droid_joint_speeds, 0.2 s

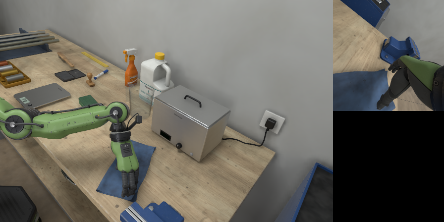R joints 49 57 43 -97 56, 390 -730 51, -15 10 -98, -28 -96 -6, 93, tips 15 -7 125, 21 100 126, 4 101 125, -13 101 121. Torso joints 654. Camera 70 -1100 663, 66 49 -56, 65 -75 11

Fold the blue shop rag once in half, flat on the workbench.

[-0.07, -0.05, -0.17, 0.18, 0.05, 0.04, 0.000, 0.000, 0.000, 0.000, 0.000, 0.000, 0.000, 0.000, 0.000, 0.000, 0.000, 0.000, 0.000]
